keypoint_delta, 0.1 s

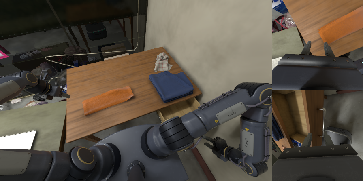R 451 725 75, -23 83 50, 35 55 -76, 42. L -436 523 299, 4 97 25, 99 0 -16, 45. Base. Head -17 57. Camera 1506, 0 84 54, 100 0 0

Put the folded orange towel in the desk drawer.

R495473514495512486506507476 L500500500500500500500500500 B500500500
